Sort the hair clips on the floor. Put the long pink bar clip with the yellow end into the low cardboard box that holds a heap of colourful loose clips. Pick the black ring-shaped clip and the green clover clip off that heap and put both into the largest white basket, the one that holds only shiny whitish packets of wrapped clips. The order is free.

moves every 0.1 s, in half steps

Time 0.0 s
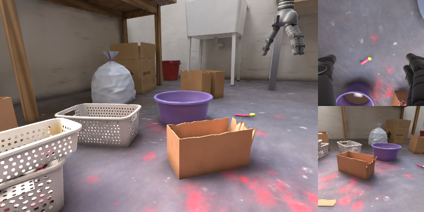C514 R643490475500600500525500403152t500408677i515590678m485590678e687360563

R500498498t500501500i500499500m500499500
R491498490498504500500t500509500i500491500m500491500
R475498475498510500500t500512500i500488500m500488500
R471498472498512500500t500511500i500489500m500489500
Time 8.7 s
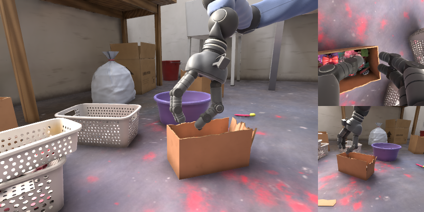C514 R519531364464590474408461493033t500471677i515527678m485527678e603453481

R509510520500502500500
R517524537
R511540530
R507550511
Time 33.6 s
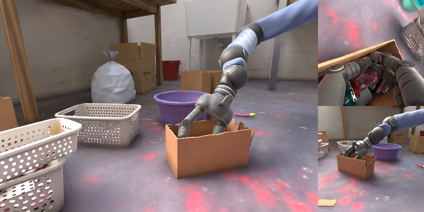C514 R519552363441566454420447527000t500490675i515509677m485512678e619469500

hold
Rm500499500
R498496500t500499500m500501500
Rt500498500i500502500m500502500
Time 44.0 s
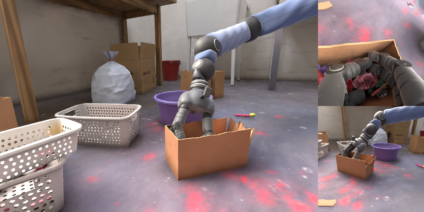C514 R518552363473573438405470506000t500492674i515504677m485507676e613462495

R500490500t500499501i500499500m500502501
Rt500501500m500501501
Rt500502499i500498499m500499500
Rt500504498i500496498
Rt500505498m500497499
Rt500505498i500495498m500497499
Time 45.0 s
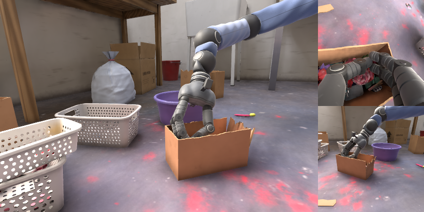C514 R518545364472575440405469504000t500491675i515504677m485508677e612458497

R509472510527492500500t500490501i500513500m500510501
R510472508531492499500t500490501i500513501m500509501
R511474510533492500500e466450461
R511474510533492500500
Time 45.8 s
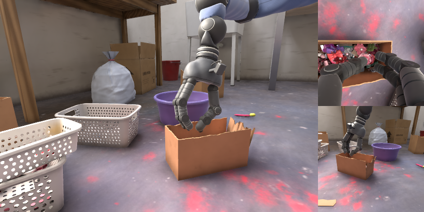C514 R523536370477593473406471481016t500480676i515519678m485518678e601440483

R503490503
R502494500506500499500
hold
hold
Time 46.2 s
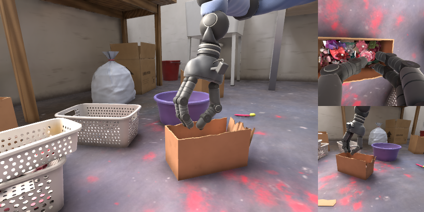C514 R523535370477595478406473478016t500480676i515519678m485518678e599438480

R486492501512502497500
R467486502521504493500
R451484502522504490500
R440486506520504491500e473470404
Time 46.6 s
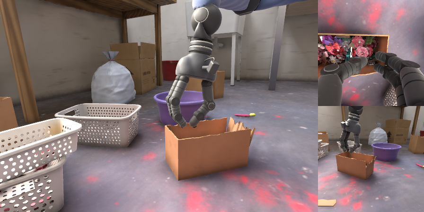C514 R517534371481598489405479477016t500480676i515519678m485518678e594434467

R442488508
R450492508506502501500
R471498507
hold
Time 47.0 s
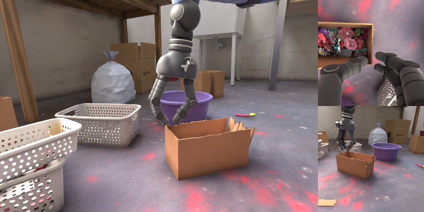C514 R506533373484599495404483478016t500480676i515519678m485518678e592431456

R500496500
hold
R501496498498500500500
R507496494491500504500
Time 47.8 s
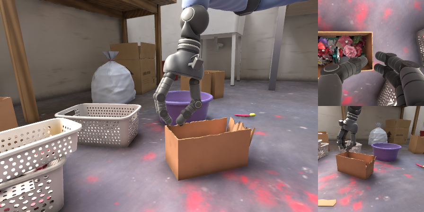C514 R510532370475595479405472483016t500480676i515519678m485518678e597436473

R523496484464502515500
R523500486464502515500e546546590
R523504486463502515500
R523506486462502513500
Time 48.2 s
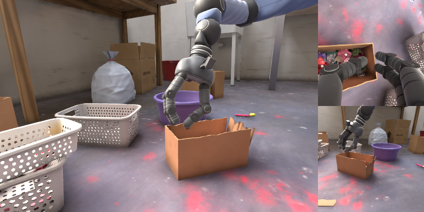C514 R514532366465583457409459494016t500480676i515519678m485518678e606445492

R523506486464502513500
R520506489470502513500
R513504493478502511500
R507500496485500506500
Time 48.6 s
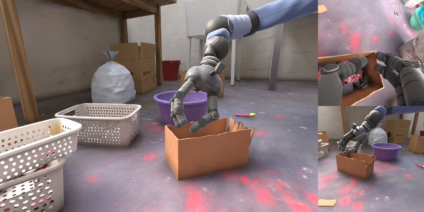C514 R518534363458570442413451505016t500480676i515519678m485518678e615455503

R504498499
hold
hold
hold
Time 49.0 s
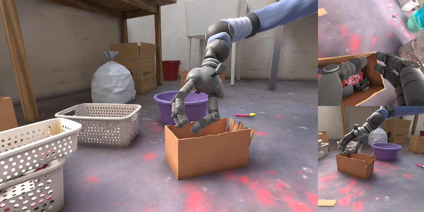C514 R519534363458567439413451506016t500480676i515519678m485518678e616456504

hold
R500498498
R499500496
hold
hold
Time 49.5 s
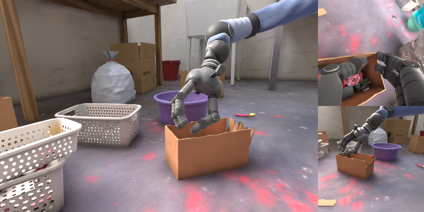C514 R518534363458567439413451506016t500480676i515519678m485518678e616457503

hold
R502516500
R500536498
R500546498e499520488
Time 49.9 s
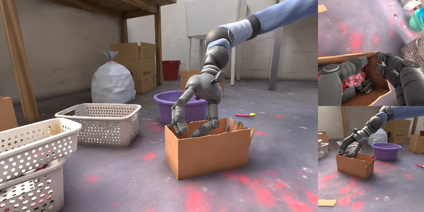C514 R518540362458567439413451506016t500480676i515519678m485518678e616459503

R500544498
R500536500
R502530500
R500522500
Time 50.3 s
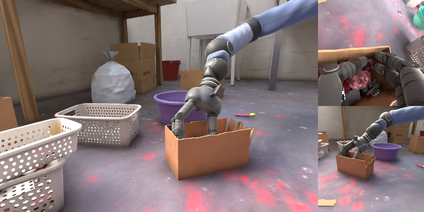C514 R518548362458567439413451506016t500480676i515519678m485518678e617462501

R500518498
R500514500
R502514500
hold
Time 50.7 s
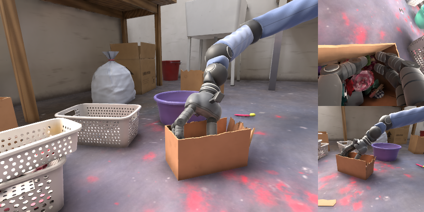C514 R518552362458567439413451506016t500480676i515519678m485518678e617465500

R500500500
hold
hold
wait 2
R500496502t500499501
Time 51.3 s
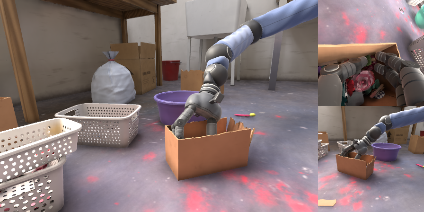C514 R518552362458567439413451506016t500480676i515519678m485518678e617465500

hold
R500496502
hold
hold
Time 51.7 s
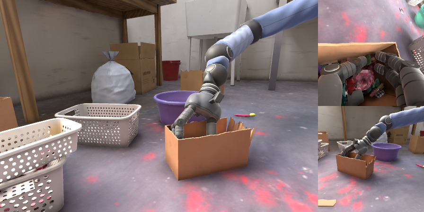C514 R518552362458567439413451506017t500479677i515519678m485518678e617465500

R500498500
Rt500500499
R500502500
R500504500t500500499
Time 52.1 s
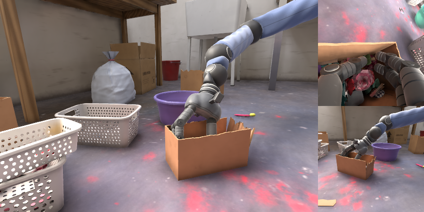C514 R518552362458567439413451506016t500480677i515519678m485518678e617465500

R500504500
R500504500
hold
Rt500499501
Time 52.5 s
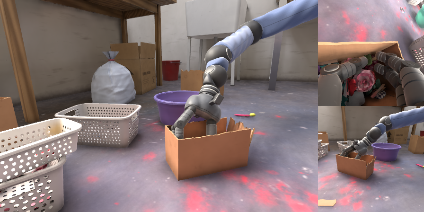C514 R518553362458567439413451506015t500481676i515519678m485518678e617466499

R500500502t500498501
hold
Rt500498501
Rt500497501
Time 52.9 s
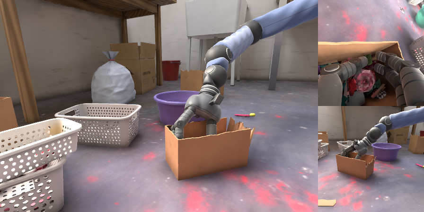C514 R518553362458567439413451506015t500481676i515519678m485518678e617466500

Ri500498500m500498500
Rt500501500i500497499m500498499
R498498500t500505499i500495499m500496499
R498496500t500506498i500495498m500496498
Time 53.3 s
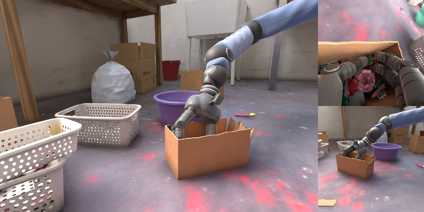C514 R518553362458567439413451506012t500482676i515516678m485516677e617466499

R498494500500500502500t500503499i500497499m500498499
Rt500498501i500502500m500501501
Rt500497502i500502501
Rt500496502
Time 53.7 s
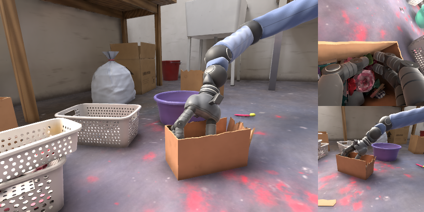C514 R518553362458567439413451506010t500483676i515516677m485516678e617466500

Rt500498501
hold
hold
Rt500501500
hold
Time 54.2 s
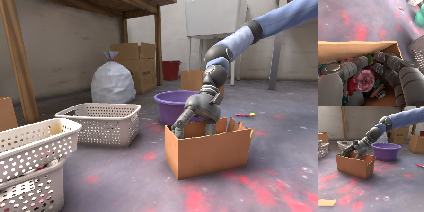C514 R518553362457567439413451506012t500482677i515517678m485516678e617466500

R500496500501500504500
R499496502503502505500e500498500
R499496502503502505500e500496500
R499494504504500507500
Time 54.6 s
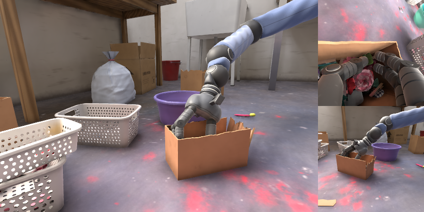C514 R517553363455567441415448506012t500482677i515517678m485516678e617465500

R499498504503498505500t500500499
R499496504501496504500
R500496502501498504500
hold
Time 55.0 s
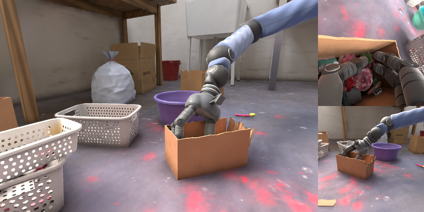C514 R517552364454566441417445504012t500482676i515517678m485516678e618464501

Rt500499500
hold
hold
Rt500500501
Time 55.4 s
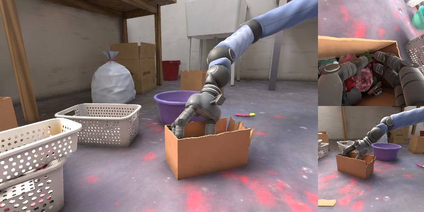C514 R517553364453566441417445504012t500482676i515517678m485516678e618464501

hold
R501498498497502497500
R503498495495504495500
R502498493492506494500
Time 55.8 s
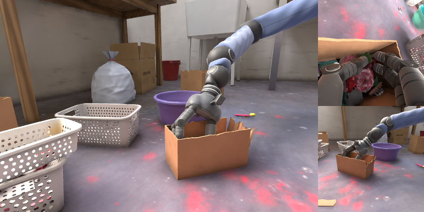C514 R518553363454566441416447506012t500482677i515517678m485516678e618465501

R502498491492508494500
R501500494493508496500
R501500494495506497500
R500498498498502499500
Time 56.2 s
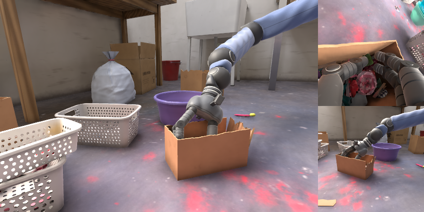C514 R518553362454565440414451514012t500482677i515517678m485516678e619467500

R500498498
hold
hold
R500496500507502494500
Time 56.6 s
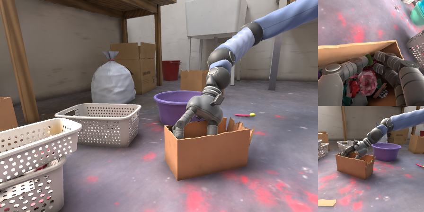C514 R518553362454565439414451514012t500482677i515517678m485516678e619467500

R500494502512502491500t500496499i500504500m500504500
R502494501511498495500t500493499i500506500m500507500
R502496501508494500500t500494500m500506500
R502496500512498505500
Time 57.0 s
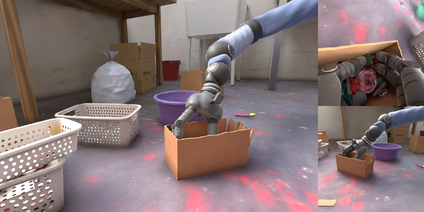C514 R518553362457570444412453509022t500477676i515521678m485522678e616465498

R501500498514506509500m500501500
R501500496514510509500e488496484
R501500498514510509500
R501500498510508506500t500497501
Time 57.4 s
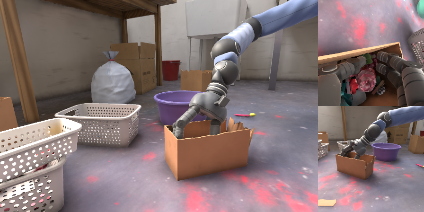C514 R518553362450573454416447509023t500477676i515523678m485523678e614463495

hold
hold
R500498502
hold
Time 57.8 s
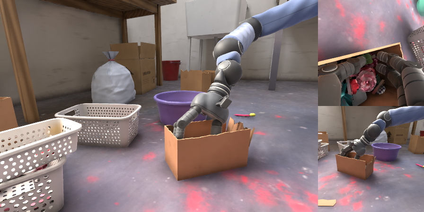C514 R518553362448573456416446509023t500477676i515523678m485523678e613463495

Rt500497501
Rt500497501
hold
R500500500t500497500
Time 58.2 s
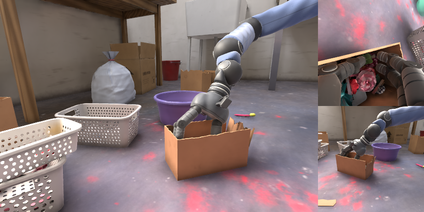C514 R518553362448573456416446509024t500476677i515523678m485523678e613463495

R500500500501498498500t500501500i500499500m500499500
R500498500502496491500t500505499i500496499m500497499
R500496500503496489500t500508498i500494498m500494498
R500496500502498493500t500509497i500492498m500492498
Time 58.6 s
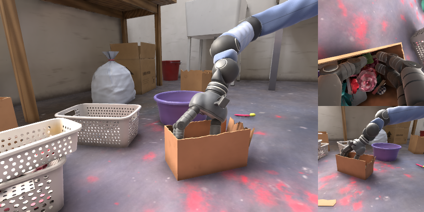C514 R518554362453577456413451507017t500480676i515520677m485520677e612462493

Rt500498501i500500501m500500501
hold
hold
R500496500
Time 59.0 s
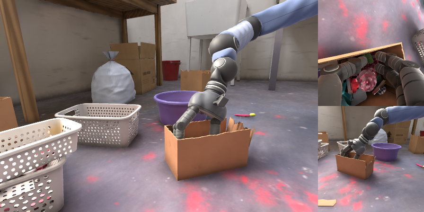C514 R518554362454577456413452507018t500479677i515519678m485520678e612462493

Ri500501500
R500496498504500499500
R499496496509504496500
R499498496513506493500
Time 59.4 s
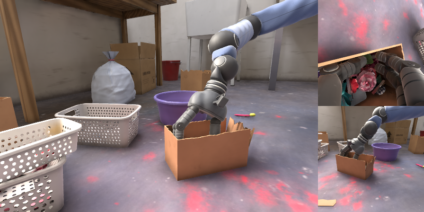C514 R518554361455580460412453506018t500479677i515519678m485520678e610461491

hold
Ri500501500
hold
R500496500
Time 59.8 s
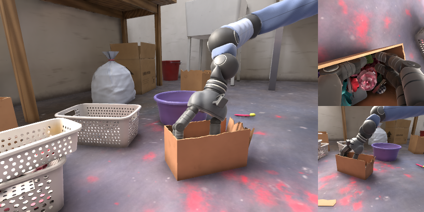C514 R518554362456581462411454506018t500479677i515519678m485520678e609460488

Ri500502500
hold
hold
R500496500
R500496500502500500500i500502501
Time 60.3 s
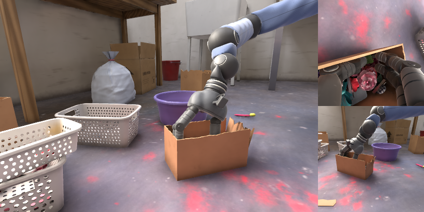C514 R518554362456581462411454506018t500479677i515519678m485520678e609460488

R501498498510504498500
R503498497516508496500i500502501
R504498499512506497500
hold
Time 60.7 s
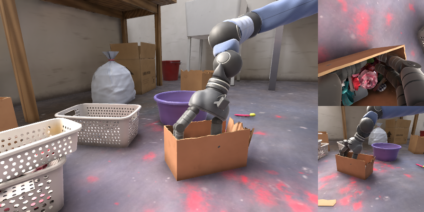C514 R519554362456585470411455506019t500479677i515521678m485520678e606459483

R500498500
Ri500499500
Rt500499500
hold
